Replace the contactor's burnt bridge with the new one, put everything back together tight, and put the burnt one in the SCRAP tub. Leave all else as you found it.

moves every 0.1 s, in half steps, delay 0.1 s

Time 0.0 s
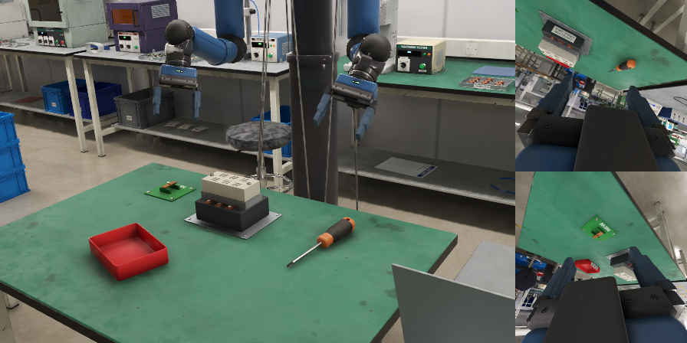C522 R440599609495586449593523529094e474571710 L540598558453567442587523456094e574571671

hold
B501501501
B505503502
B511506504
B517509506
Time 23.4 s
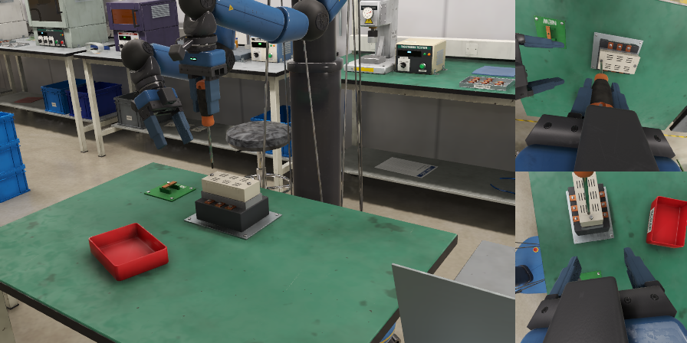C522 R447602559537583458442485420075e467570651 L468580545499600499579500439032e528540596

L500518500
L500516500498492501500
L500510500500454500500
L502504499500412500500
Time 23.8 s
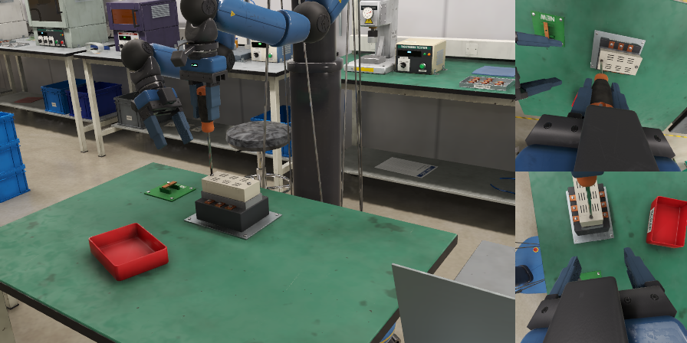C522 R447602559537583458442485420075e467570651 L468583545498600498583500444032e529541597

L502502499499394498500
L500502500499390498500
L502502499500390500500
L502502499500390500500
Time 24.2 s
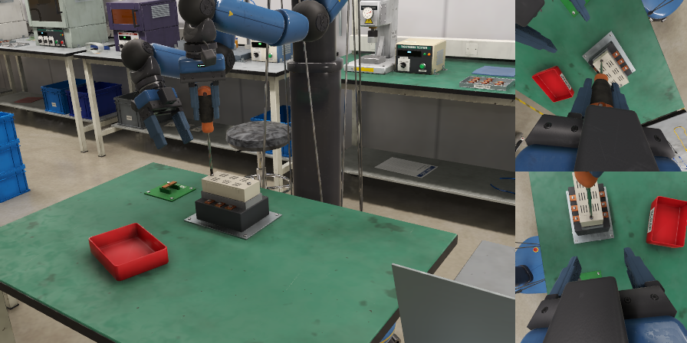C522 R447602560537583458442485420075e467570651 L468583545501600498595500530032e528540597

L502502499500390500500
L500502500499390498500
L500502500499390498500
L501502502500390500500
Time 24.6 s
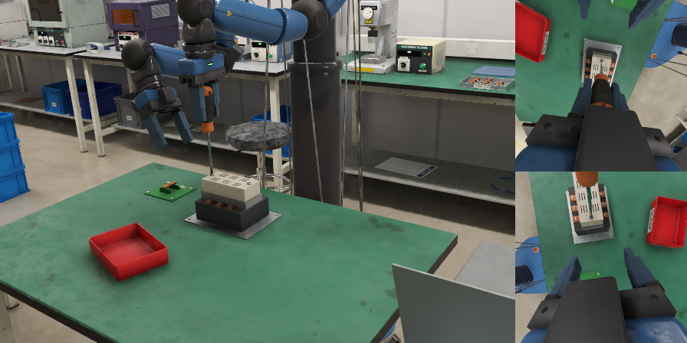C522 R447602560537583458442485420075e467570651 L468583545502600499542500591032e528539596

L500502500500390500500
L500502500500390500500
L500502500500390500500
L500502500500388500500
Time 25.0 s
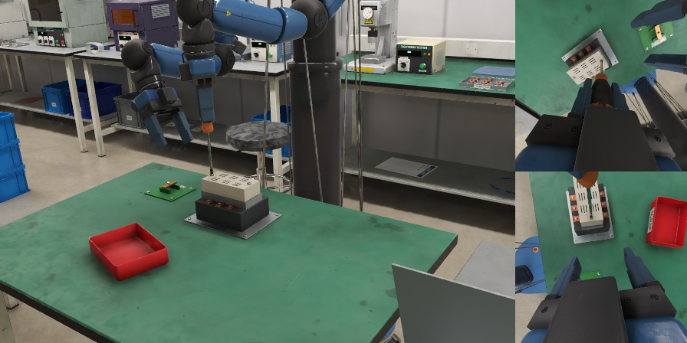C522 R447602560537583458442485420075e467570651 L469583546502600501461500592032e528539595

L500502500500388500500
L500502500500390500500
L500502500499390498500
L500502500499390498500
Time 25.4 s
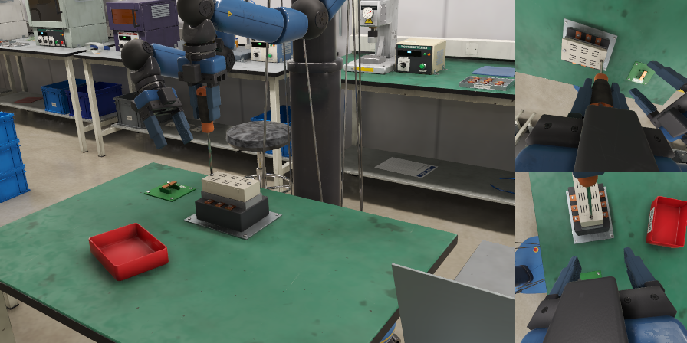C522 R447602560537583458442485420075e467570651 L468583546501600503405500532032e528539595

L500502500500390500500
L502502499500390500500
L500502500499390498500
L500502500499390498500
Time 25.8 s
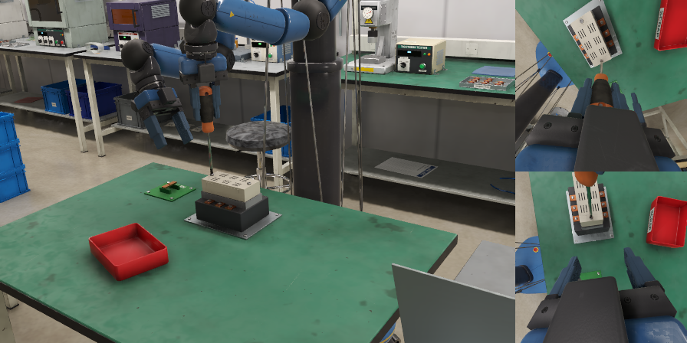C522 R447602560537583458442485420075e467570651 L468583546499600503413500451032e529540595

L500502500499390498500
R500500500 L502502499500390500500
L502502499500390500500
L502502499499390498500
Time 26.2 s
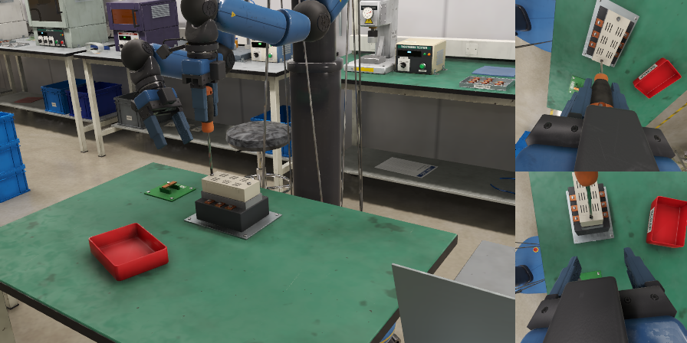C522 R447602560537583458442485420075e467570651 L468583545497600501477500403032e529541596

L500502500499390498500
L502500499499400498500
L502494499499452498500
L502488499500512500500
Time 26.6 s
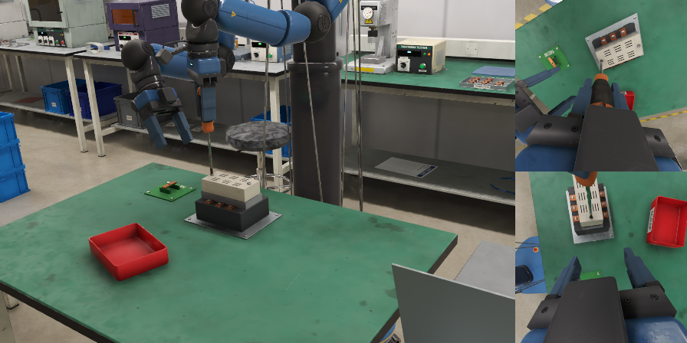C522 R447602559537583458442485420075e467570651 L468583545497600499540500408032e529541596

L500488500500564500500
L500494500500596500500
L501498502500608500500
L501498502500610500500
